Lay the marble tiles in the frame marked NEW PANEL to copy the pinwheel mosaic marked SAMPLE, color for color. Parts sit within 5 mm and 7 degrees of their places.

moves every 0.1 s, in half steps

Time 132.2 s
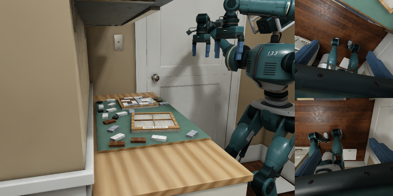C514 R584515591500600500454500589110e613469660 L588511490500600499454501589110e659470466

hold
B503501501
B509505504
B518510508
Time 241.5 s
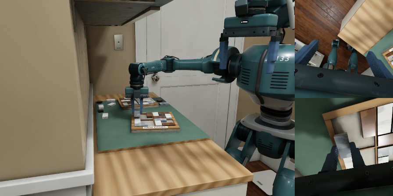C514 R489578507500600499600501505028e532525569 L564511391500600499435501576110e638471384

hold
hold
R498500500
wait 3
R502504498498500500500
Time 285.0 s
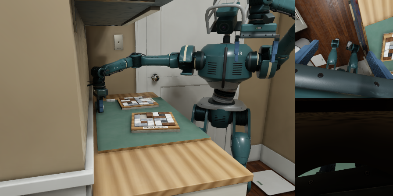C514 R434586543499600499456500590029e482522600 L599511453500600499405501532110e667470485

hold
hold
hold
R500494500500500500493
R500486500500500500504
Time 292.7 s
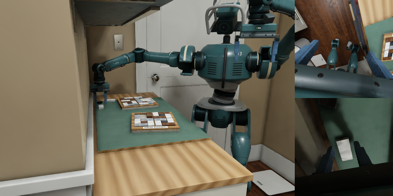C514 R430584566500600499597500526045e487515613 L599511453500600499405501532110e667471486

R500514500
R500508500
hold
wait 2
R500500500500500500477
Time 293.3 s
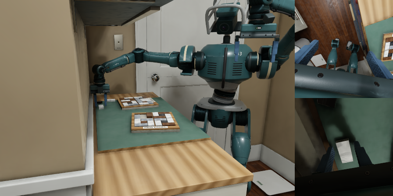C514 R430586566500600499597500526045e487515613 L599511453500600499405501532110e667471486

hold
hold
hold
hold
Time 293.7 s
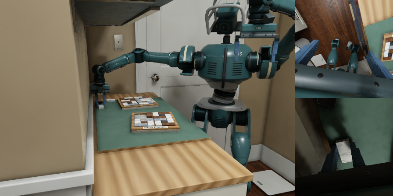C514 R430586566500600499597500526028e487515613 L599511453500600499405501532110e667471486

hold
R500496500500500500493
R500488500
R500476498
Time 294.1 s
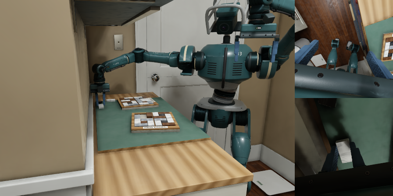C514 R430584566500600499597500526028e487515613 L599511453500600499405501532110e667471486

R500468498
R511466491500510500500
R532470476500526500500
R557480456500544500500
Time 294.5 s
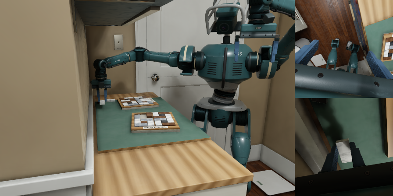C514 R435577562499600499599501513028e488513615 L599511453500600499405501532110e667471486

R582492438500564500500
R597498427500578500500e500504502
R603500425500582498500
R603500423498582498500
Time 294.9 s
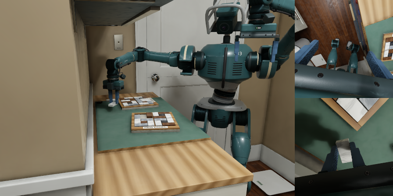C514 R456577547499600499590500457028e488513615 L599511453500600499405501532110e667470485

R605500420500584498500
R603500423500584500500
R603500423500584500500
R601500425498582498500
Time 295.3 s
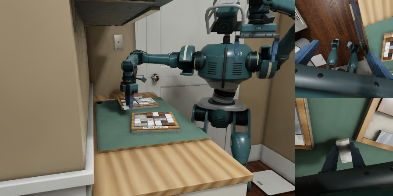C514 R479577530499600500548500412028e484518606 L599511453500600499405501532110e667471485

R593502429498576500500
R580504438500566500500
R553504458500546498500
R529506478500526498500
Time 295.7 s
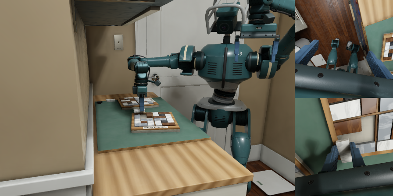C514 R494578519500600500508500400028e481525593 L599511453500600499405501532110e667471485

hold
R502504500500502500500
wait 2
R500500500
R498502502
